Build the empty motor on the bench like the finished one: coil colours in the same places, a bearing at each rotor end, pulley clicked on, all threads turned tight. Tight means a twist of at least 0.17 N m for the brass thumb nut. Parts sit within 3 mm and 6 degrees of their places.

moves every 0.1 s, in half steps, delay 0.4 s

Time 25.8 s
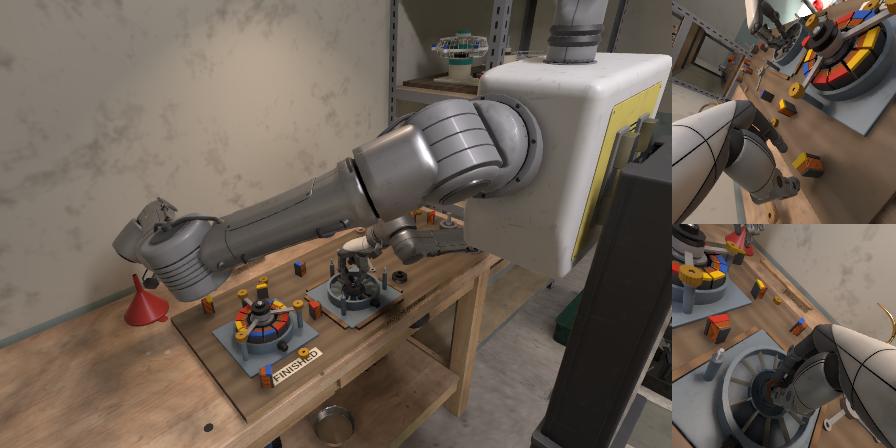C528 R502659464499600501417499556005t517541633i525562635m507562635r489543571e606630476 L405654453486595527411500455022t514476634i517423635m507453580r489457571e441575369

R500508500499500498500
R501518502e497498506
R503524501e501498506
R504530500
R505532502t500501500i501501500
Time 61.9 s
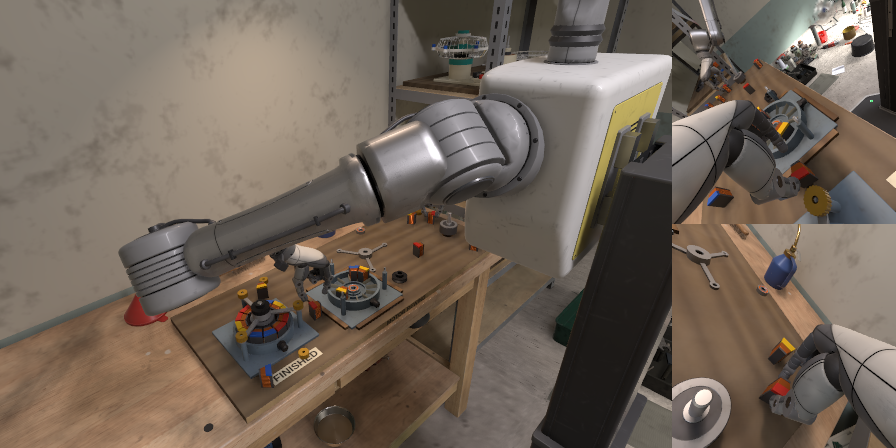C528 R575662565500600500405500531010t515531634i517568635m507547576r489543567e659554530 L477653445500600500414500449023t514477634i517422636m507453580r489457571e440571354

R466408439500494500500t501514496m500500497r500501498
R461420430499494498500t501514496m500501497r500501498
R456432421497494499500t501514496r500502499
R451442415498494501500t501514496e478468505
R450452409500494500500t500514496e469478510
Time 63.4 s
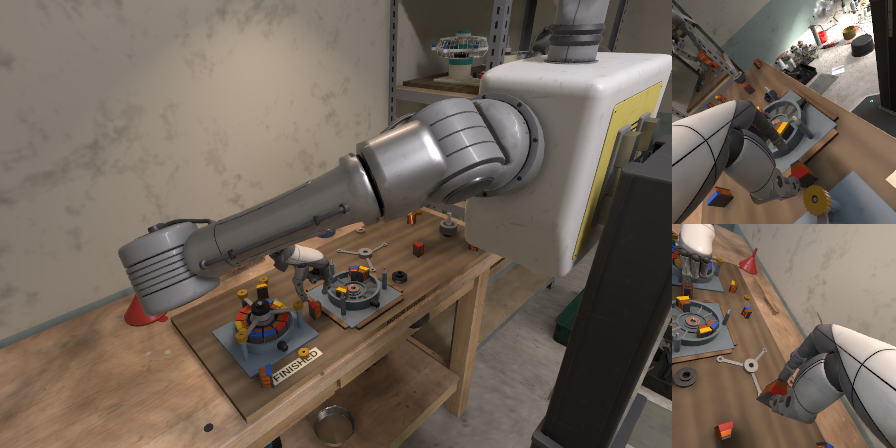C528 R544618513500600501402500518011t515531634i516568635m507548568r489547561e642526537 L477653445500600500414500449023t514477634i517422636m507453580r489457571e440571354

R449532407500494500500t500514496e385560495
R451542411498494501500t500514496e391568485
R453552416t500514496e398572477
R458562425501496502500t500514496
R464570435501494502500t500514496
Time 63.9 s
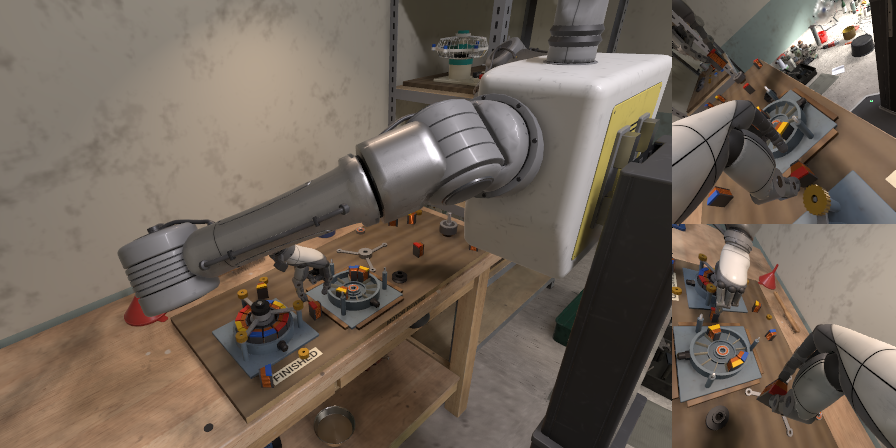C528 R529622488500600501401500513011t515531634i516568635m507548568r489547561e614538541 L477654445500600500414500449023t514477634i517422636m507453580r489457571e440571354

R475570450498494501500t500514496
R485562469498496501500t500514496
R495542487t500514496e490534485
R503516496501498502500t500514496
R503502498t500514496
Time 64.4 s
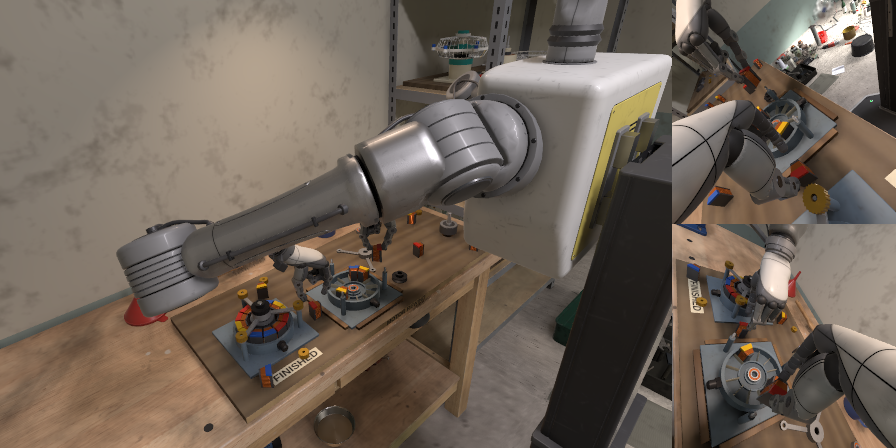C528 R516637467500600501400500508011t515531634i516568635m507548568r489547561e589558534 L477654445500600500414500449023t514477634i517422636m507453580r489457571e440571354

Rt500514496
Rt500514496
Rt500514496
Rt500514496
R506498503t500514496
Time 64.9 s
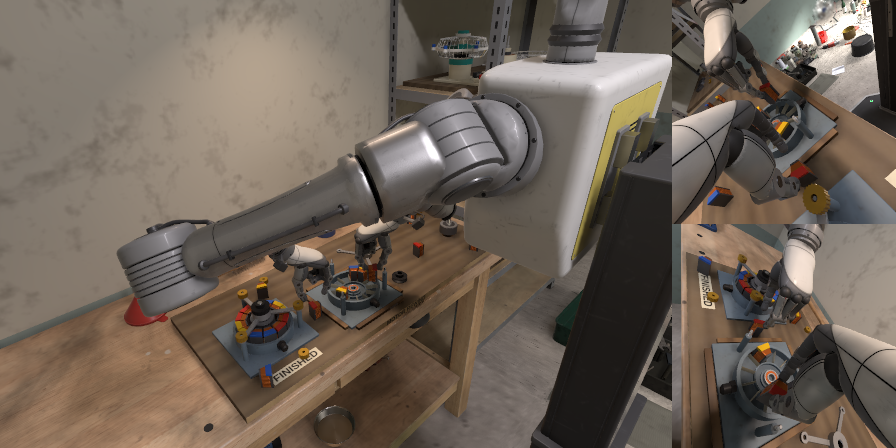C528 R514647463500600501400500506011t515531634i516568635m507548568r489547561e585566531 L477653445500600500414500449023t514477634i517422636m507453580r489457571e440571354

Rt500514496
Rt500514496
Rt499514496
Rt499514496
R500498500t499514496 L503500501
R495502503502500499500t499514496 L503512501
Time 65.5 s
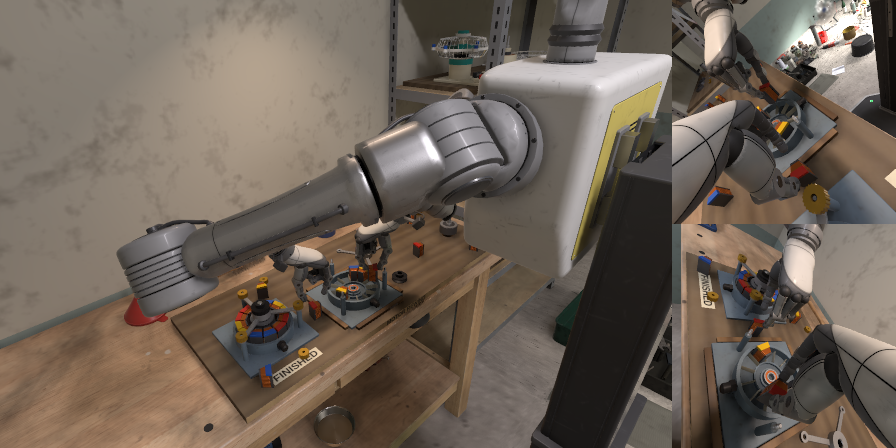C528 R514647463500600500400500506011t515531634i516568635m507548568r489547561e586566531 L477654445500600500414500449023t514477634i517422636m507453580r489457571e440571354

R492504507501498497500t499514496 L505526502
R496504505t499514496 L504540500
R500502500t499514496 L503546501
R503512498t499514496 L503530501
R503524498t499514496
R504534500t499514496
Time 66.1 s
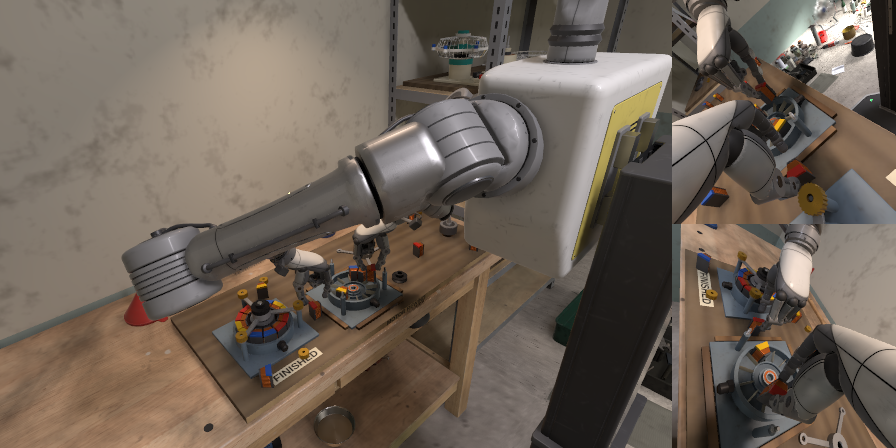C528 R513648464501600501400501505011t515531634i516568635m507548568r489547561e585566531 L477658445500600500414500449023t514477634i517422636m507453580r489457571e441573355

R503536501t499514496e502524492 L503498498
R503534501t499514496e500522491
R502528499t499514496e501518493
R502516499t499514496
R503510501t499515496
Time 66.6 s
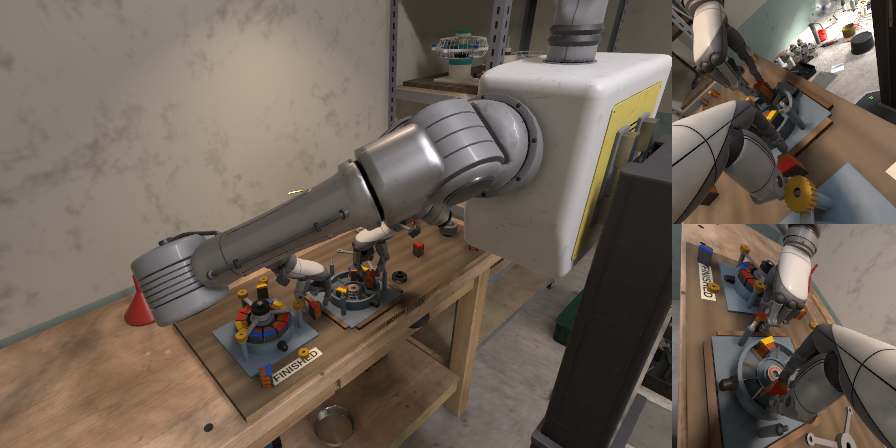C528 R513654464502600501400501505011t515531634i516568635m507548568r489547561e585570530 L477663445500600500414500449023t514477634i517422636m507453580r489457571e442577356

Rt500515496i502489497
Rt500515496
Rt500515496
Rt500516496
Rt500516496 L501498502
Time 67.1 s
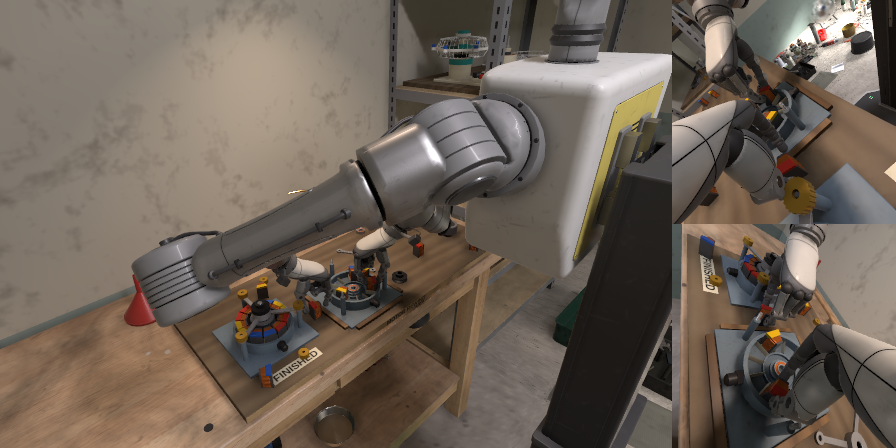C528 R513658464501600501400501505011t515530634i517566635m507548568r489547561e586573528 L477663445500600500414500449023t514477634i517422636m507453580r489457571e442577356

Rt500516496 L501496502
Rt500516496
Rt500516496
Rt500516496
Rt500516496
Rt500508498i501495498 Lt501496500i500505499
Rt500501500i500499500 Lt501495500i500507499
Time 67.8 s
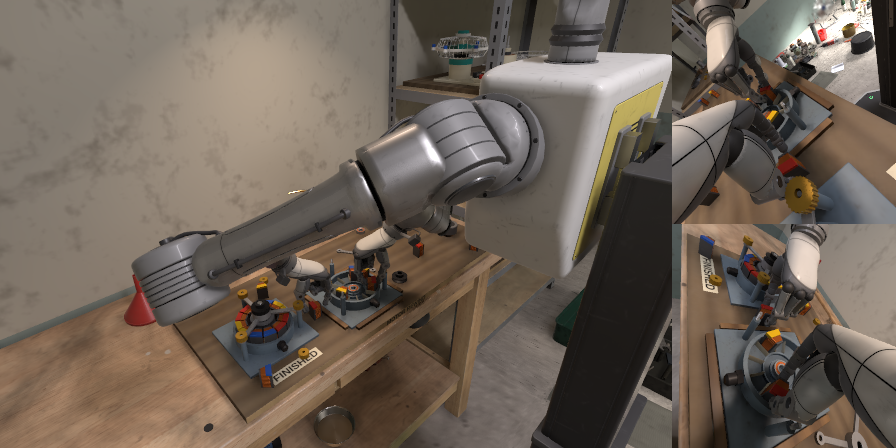C528 R513658464501600501400501505011t515529634i517566635m507548568r489547561e586573528 L477663445500600500414500449023t514477634i517422636m507453580r489457571e442577356

Rt500499500i500501500 Lt501495500
Lt501496500i500504500
Rt500500499i500501500 Lt501496500i500503500
Rt500500499i500502500 Lt501496500i500503500
Rt500496500i500505500m500500501 Lt500501500i500504500
Rt499494500i499508500m500499506r500498505 Lt500497499i500503499
Rt499496500m500498508r500497507 Lt501491498i501508498m500500497r500500498
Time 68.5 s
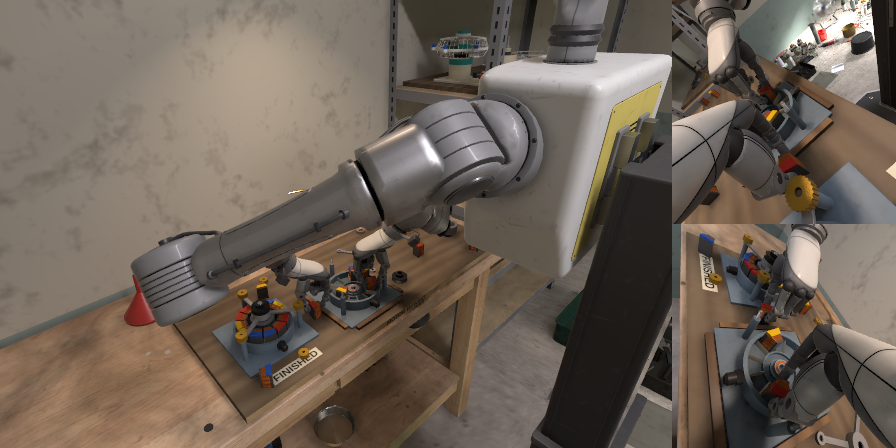C528 R513659464501600501400501505015t515527634i517568635m507548568r489547561e586574528 L477663445500600500414500449014t515470634i517429635m507453580r489457571e442577356

Rt500499500i499505500m499499508r500497507 Lt501485496i501512496r500500497
R502490499t500502500m499500506r500499505 L502494499t501486496m500500496r500500497
R503474501m500500502r500500504 L503488501499502503500t501486496i501513496m500500497r500500497
R509450504m500501502 L504476500499506503500t501486496i502513496m500500497r500500497
R522426511500502500500e509442525 L505464502500514500500t501486496m500500497r500500497
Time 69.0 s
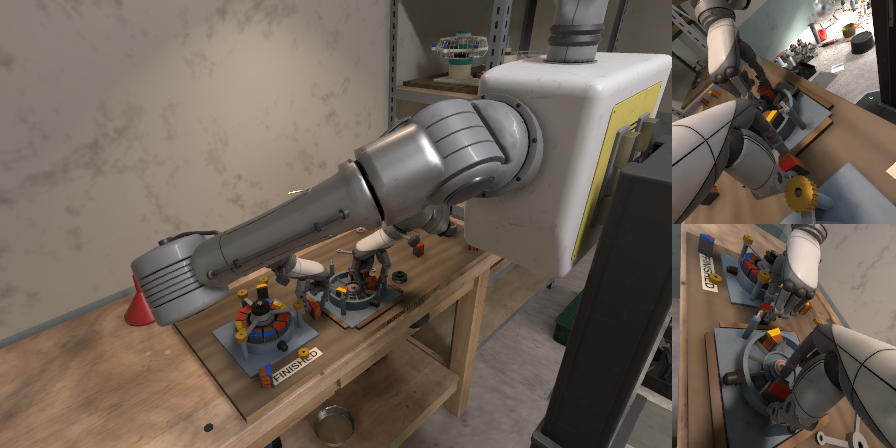C528 R513659464501600501400501505023t514522634i516576635m507546575r489544566e586574528 L477663445500600500414500449011t515469634i517431635m507453579r489457570e442577356

R540420523500504500500e531436531 L506456503500518500500t501486496m500500497r500499497
R563432536500504500500m500500501e561440535 L507456508500518500500t501486496m500500497r500499497
R578448546500504500500e586448535 L510458510500518500500t501486496m500500497r500499497
R585460551500504500500e599452530 L512460514500520500500t500486496m500500497
R592472554500504500500e613458522 L514462517498520501500t500486496m500500497r500499498
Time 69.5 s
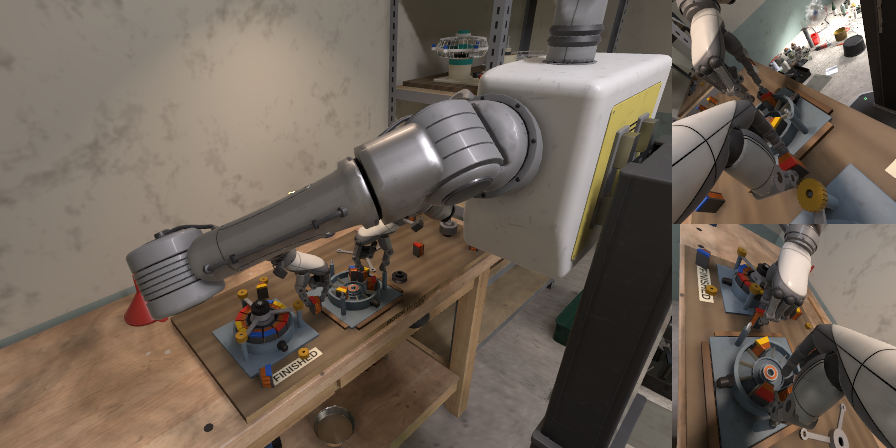C528 R515647466501600501400501506022t514524634i516578635m507547579r489544571e587567531 L477657446499600500411500455010t516468634i516431635m507452574r489456565e441574357

R592480554500504500500e620460514 L516464521497520499500t500486496m500499498
R592486554499504498500e625462504 L518468524499518498500t500486496r500498499
R592492554499504498500e625458495 L519474526500518500500t500486496m500499499
R592496554500504500500e621458483 L520480528500518500500t500486496
R592500554500504500500e623456475 L522484531500520500500t500486496
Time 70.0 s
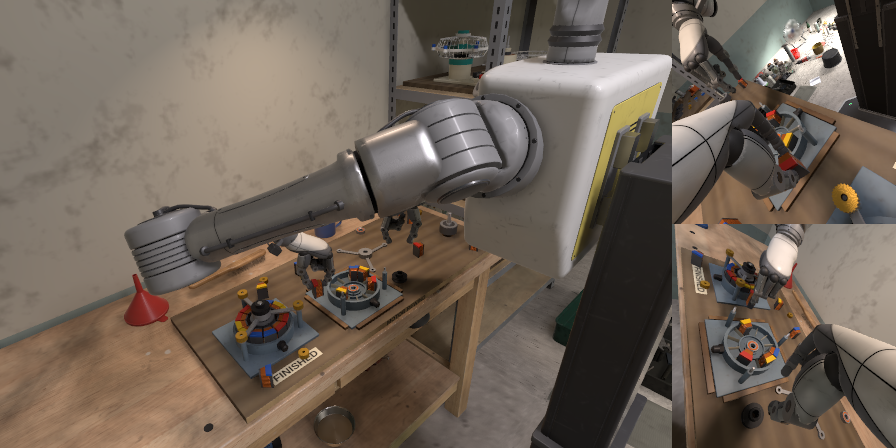C528 R536635479500600501400500510022t514524634i516578635m507547580r489544571e610554539 L479647449499600500404499471010t516468634i516431635m507452569r489455561e439569363

R592504554500504500500e615454468 L525490532500520500500t500486496
R592508554500504500500 L523496533500518500500t500486496
R589514554499504498500 L522504531500518500500t500486496
R586518553499504498500 L520512528500518500500t500486496
R585524551500504500500 L514516522501516502500t500486496
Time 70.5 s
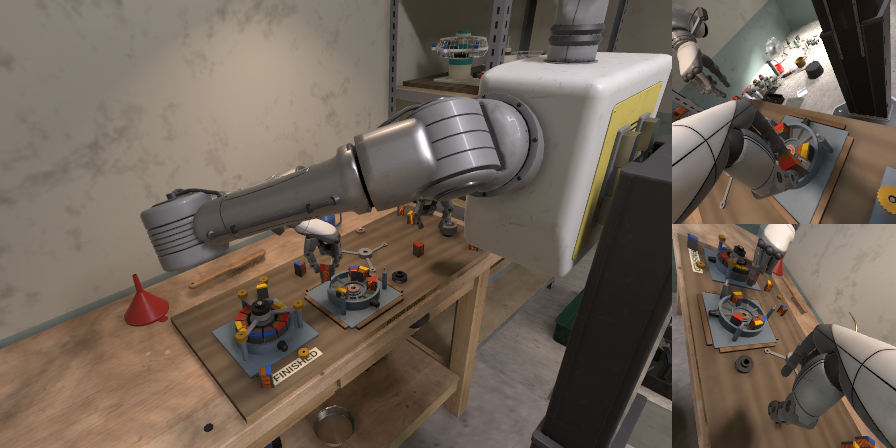C528 R560634493500600501401500513022t514524634i516578635m507547580r489544571e645543537 L484642457500600500401500489011t516468634i516431635m507451568r489453560e439568375

R584530549500506500500 L510516513501512502500t500486496
R581540547 L505512504500508500500t499486496
R574550543500504500500 L502506499500504500500t499486496
R560554533 Lt499486496
R540550523500504500500e517536489 Lt499486496
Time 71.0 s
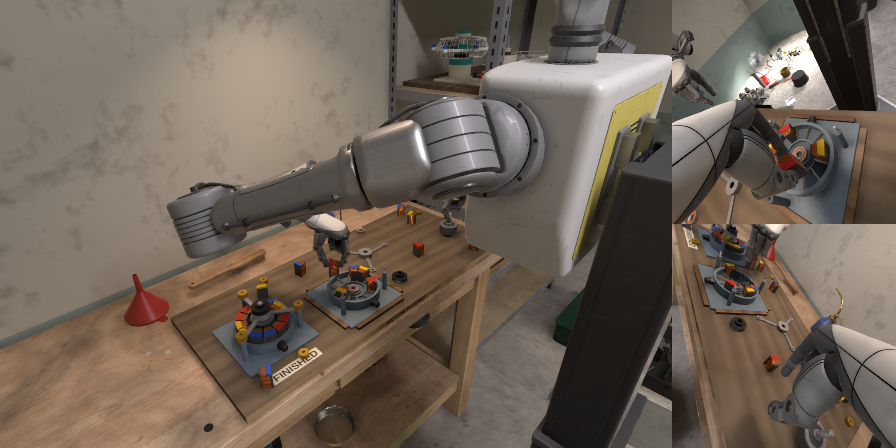C528 R584639508500600501401500517022t514524634i516578635m507547580r489544571e671533524 L489645465499600500400499505011t516468634i516431635m507451567r489453560e442571388

R523536512e507528496 Lt499486496
R508514502 Lt499486496
Lt499486496
Lt499486496
Lt499486496
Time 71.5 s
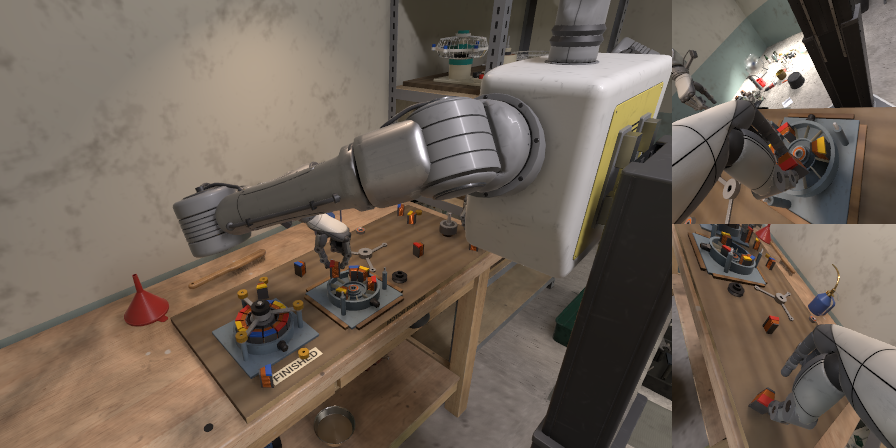C528 R600652518500600500402500521022t514524634i516578635m507547580r489544571e681537517 L490646466499600500400499508011t516468634i516431635m507451567r489453560e444573390

Lt499486496
Lt499486496
R498498497 L500498496t499487496
R497498495 Lt499487496
Lt498486496
Lt498486496
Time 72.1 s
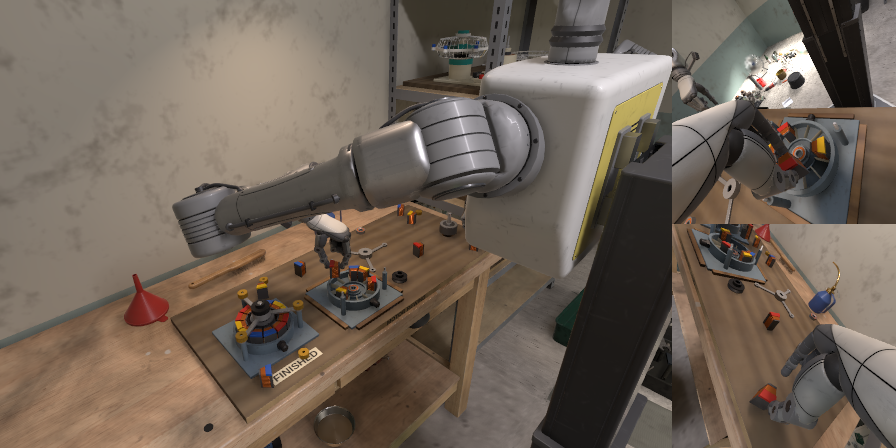C528 R600653518500600500402500521022t514524634i516578635m507547580r489544571e682538516 L490646466499600500400499507011t516468634i516431635m507451567r489453560e443573390

R501498497 Lt498486496
R501500497 Lt498486496
R500514500 L498504497499504498500t498487496
R500528500 L496510497498506497500t498487496
R499542498 L497520499t498486496
R499546498500500500500 L499528498500502500500t498486496
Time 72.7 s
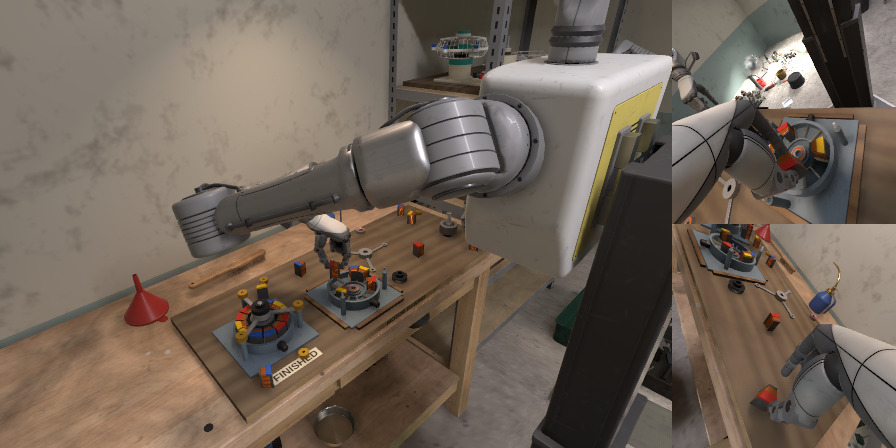C528 R600653518500600500402500521022t514524634i516578635m507547580r489544571e681538517 L490646465499600500400499507011t516468634i516431635m507451567r489453560e443573390

R501530497 L500534496t498486496
L500536496t498486496
R501498497 L500534496t498486496
R500498496 L500528496t498486496
L501516497t498487496
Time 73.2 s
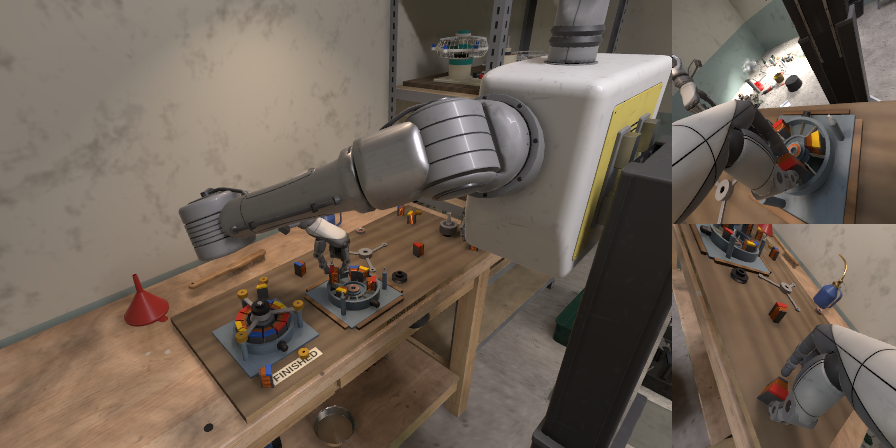C528 R599663518500600500402500521022t514524634i516578635m507547580r489544571e681547517 L489652466501600499401501511011t516468634i516431635m507451567r489453560e445575391

Lt498486496
Lt498486496
Lt498486496
Lt498490497i502510497
Lt499497499i500503499
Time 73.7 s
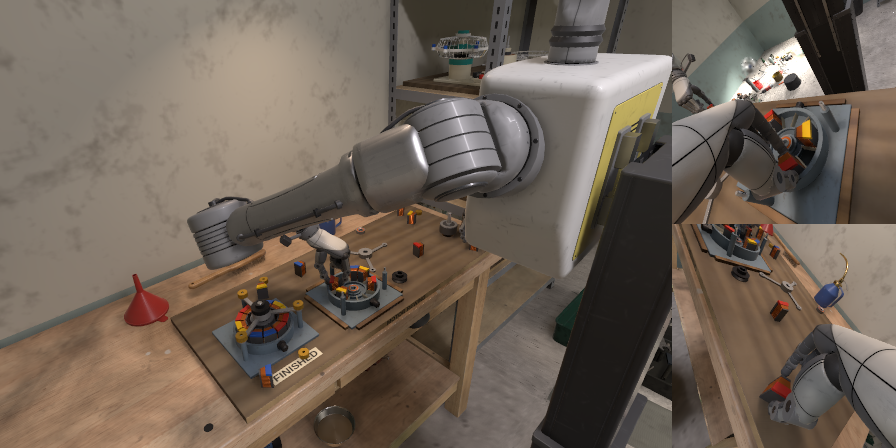C528 R600663518500600500402500521022t514524634i516578635m507547580r489544571e681548517 L489659465501600499401501511011t515468634i516431635m507451567r489453560e447580392

Lt500501500i500499500
hold
Li500499500
Lt500501500
Lt500503500i500497500
Lt499506500i500494500m500501504r500501503
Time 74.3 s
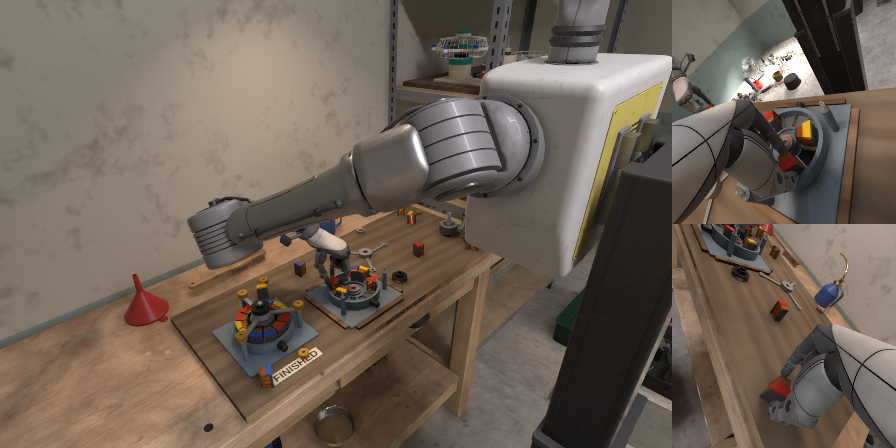C528 R600663518500600500402500521022t514524634i516578635m507547580r489544571e681548517 L489659465501600499401501511013t515470634i516430635m507451567r489453560e447580392

Lm500502507r500503506
Lm500502508r500503507
L499496498m500500507r500502507
L499482498m500500505
L495464496500498500500r500500503
L480444493500482500500m500500502e477464476
L460430490500462500500
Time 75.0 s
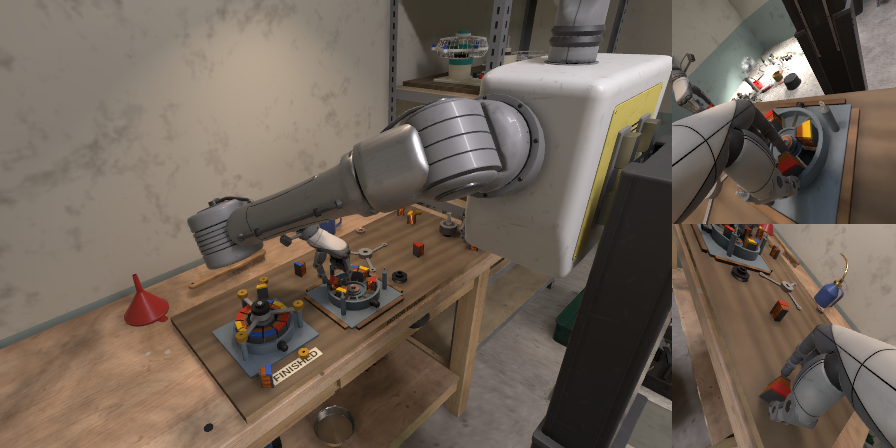C528 R600663518500600500402500521022t514524634i516578635m507547580r489544571e681548517 L489659465501600499401501511021t514476634i516423635m507453574r489456566e447580392

L438428487500448500500
L420438483502444499500
L408446482502442499500
L408452482500440500500
L408462482500442500500
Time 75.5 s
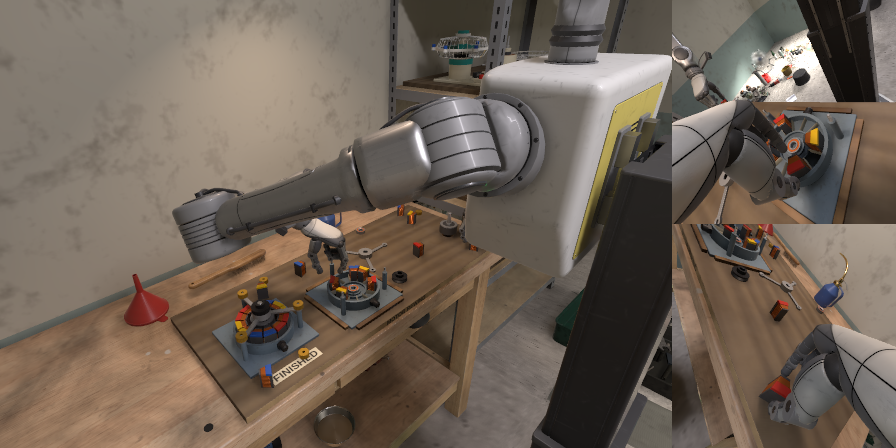C528 R600663518500600500402500521022t514524634i516578635m507547580r489544571e681548517 L485648465500600499400500497022t514476634i516423635m507453580r489457571e443573386

L412472485501446502500e492470445
L427490488501456502500e496478459
L448506488501468502500
L473508492500482500500
hold
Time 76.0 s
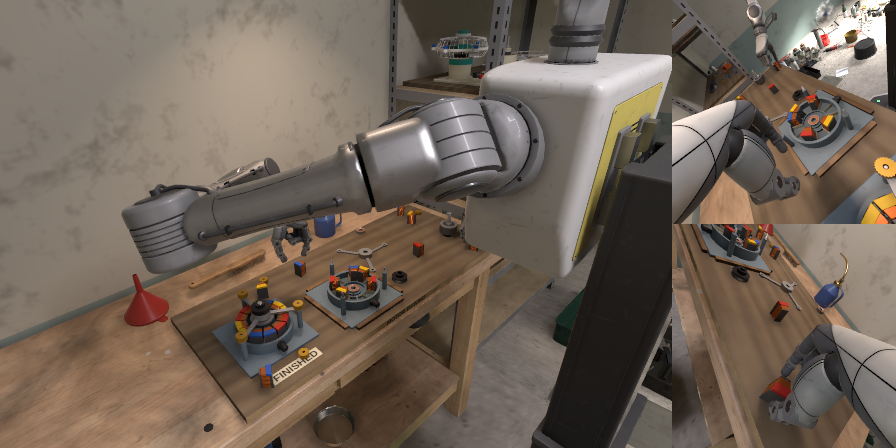C528 R599663518500600500402500521022t514524634i516578635m507547580r489544571e681548517 L462634461501600500416500446022t514476634i516423635m507453580r489456571e437563366

hold
L502498499501500502500
hold
hold
Rt500501500
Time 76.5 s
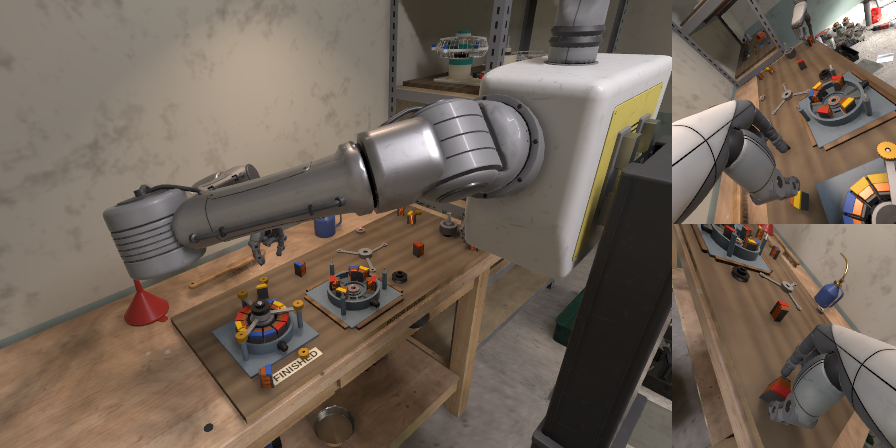C528 R599663518500600500402500521022t514524634i516578635m507547580r489544571e681548517 L450634459501600500432500426022t514476634i516423635m507453580r489457571e436560359

Rt500504500i500497500 L501500497
hold
Rt500503500i500497500
Rt500503500i500497500 L501498497
Rt500503500i500497500
Ri500497500
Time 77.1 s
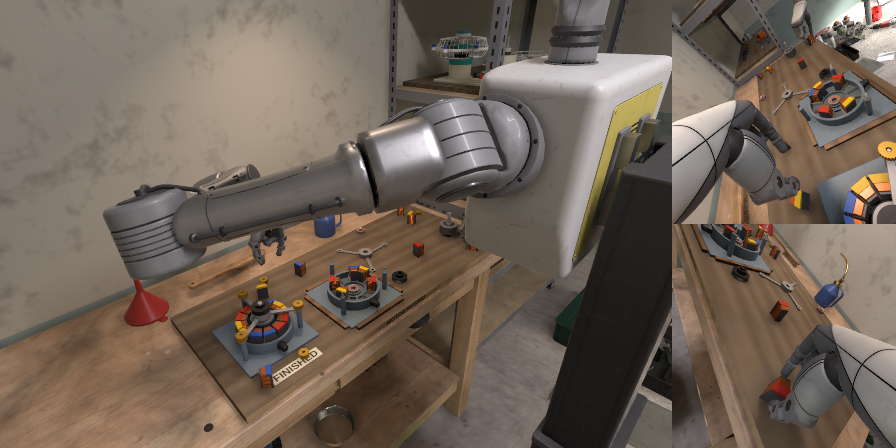C528 R599663518500600500402500521019t515526634i516577635m507547580r489544571e681548517 L450634460500600500432500426022t514476634i516423635m507453580r489456571e436560359

Rt501503500i500497500
Ri500497500
Rt501503500i500497500
Rt500498500i500496500
Rt500502499i500497499
Rt501508498i501493498m500500497r500500498
Rt501515496i501489496r500500497
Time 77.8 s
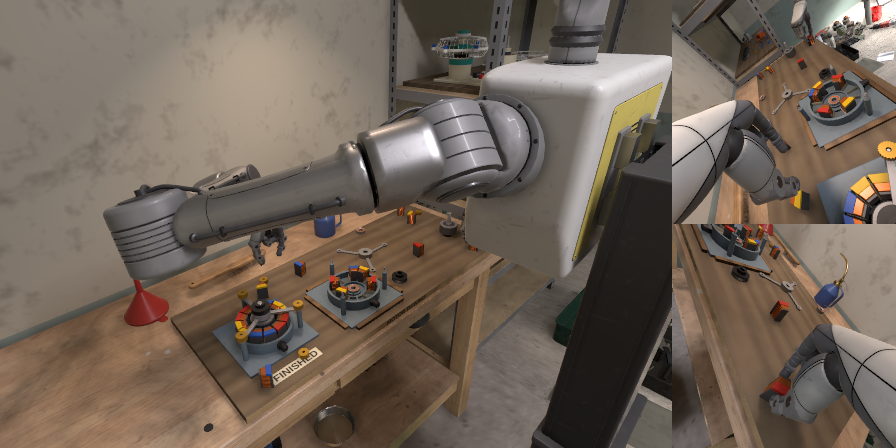C528 R599663518500600500402500521012t515531634i516572635m507547580r489544571e681548517 L450634460500600500432500426022t514476634i516423635m507453580r489456571e436560359

R501494497t501514497i502489497m500500496r500500497
R499474498500502500500t501513497i502489497m500500497r500500497
R492450498500504500500t501513497m500500497r500500497
R471428493500506500500t500512497i501488497m500500497r500500497
R450414491501508502500t501512497m500500497r500501497
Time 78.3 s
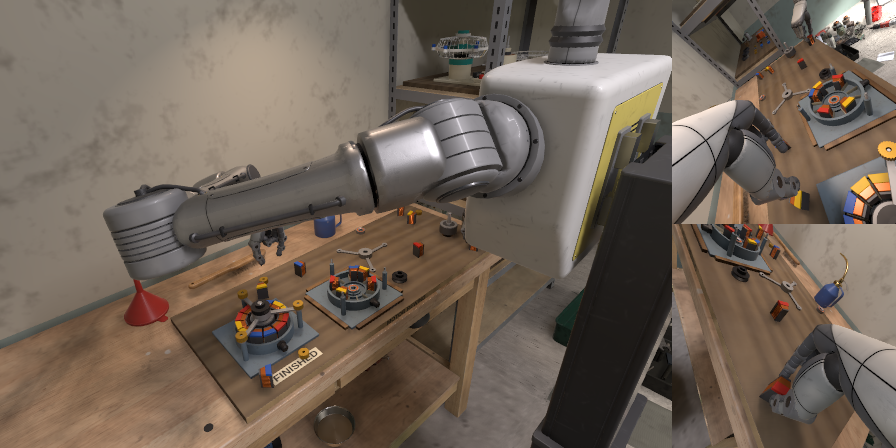C528 R599663518500600500402500521010t516532634i516570635m507547577r489544569e681548517 L450634460500600500432500426022t514476634i516423635m507453580r489456571e436560359

R430418489500510500500t501512497m500500497r500501497
R417432482500510500500t501512496m500500497r500501497e447474536
R408444478500510500500t501512496m500500497r500501497
R403454474502510499500t501512496m500501497
R403464465502510499500t501512497r500501499
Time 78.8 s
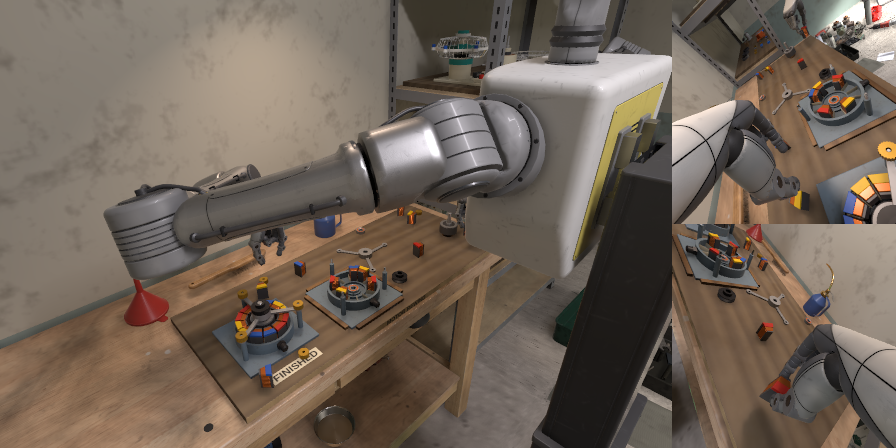C528 R592647517499600500403499526009t516533634i516570635m507547572r489544564e678537520 L450634460500600500432500426022t514476634i516423635m507453580r489456571e436560359

R402468459500510500500t500512497m500501499r500501499
R402474451501510502500t500512497e388536546
R404480446501510502500t500512497e378538540
R408486437501508502500t500512497e373544531
R411492430500508500500t500512496e366548522
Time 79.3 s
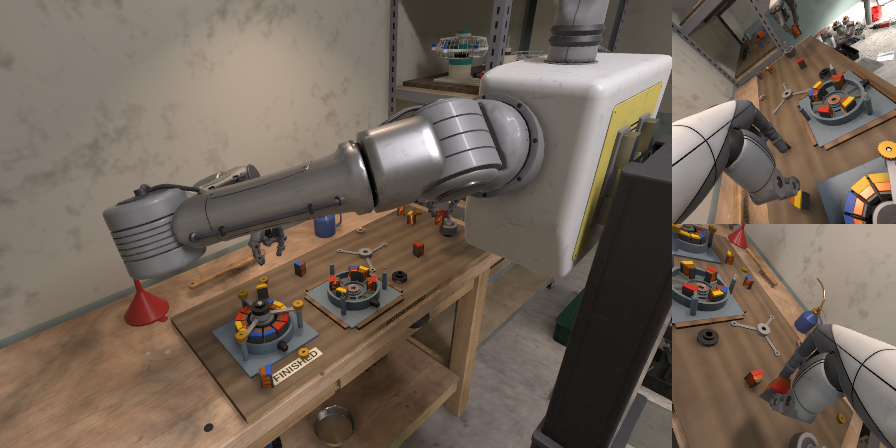C528 R567635511500600500406500535010t516533634i516570635m507548568r489546561e661536530 L450634460500600500432500426022t514476634i516423635m507453580r489456571e436560359

R418496426500510500500t500512496e361552509
R424500421501510502500t500512496e358552496
R428506416503510501500t500512497
R433512412501510502500t500512497
R437518411501510502500t500512497e375564460
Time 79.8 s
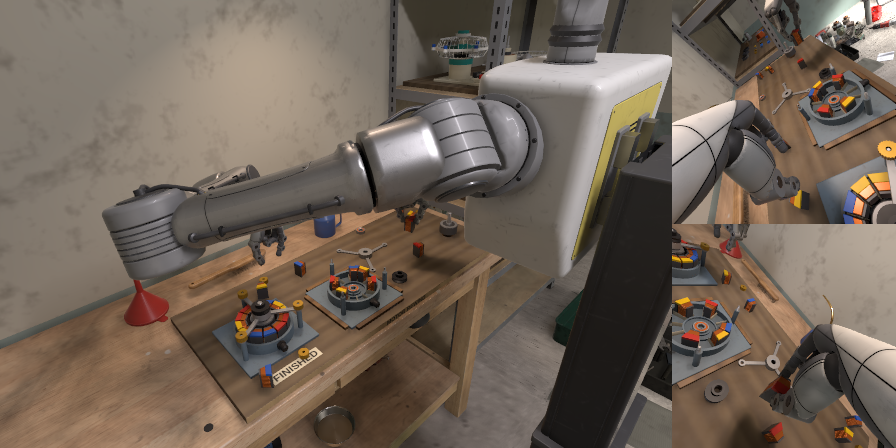C528 R541631495500600499410501543010t516533634i516570635m507548568r489546560e629547540 L449634459500600500432500426022t514476634i516423635m507453580r489456571e436560359

R443524410500508500500t500512497e381560450
R446534415500508500500t500512497e395560442
R453542423501508502500t500512497e416564439
R465544444501508502500t500512496e444554449
R479540466t500512496e469538465
